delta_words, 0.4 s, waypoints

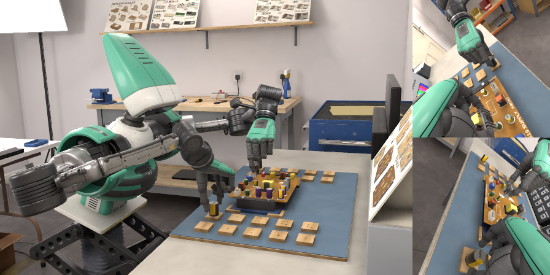R 5 382 1030, 2 100 2, 60 -3 80, 23, tips 15 20 125, 15 73 125, 7 43 74, -10 40 66, -22 39 59. L 129 331 1182, -1 100 -2, 35 3 93, 19, tips 15 -24 125, 15 -69 125, 6 -45 63, -10 -42 57, -22 -41 51. Base. Camera 1282, -1 20 98, 100 3 0

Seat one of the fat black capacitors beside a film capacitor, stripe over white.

R right 0 open 1t500500500i500500500m500500500r500500500l500500500 L left 15 down 18 near 41 tipnear 1 close 15t500488497i501511498m500499499r500499499l500499499
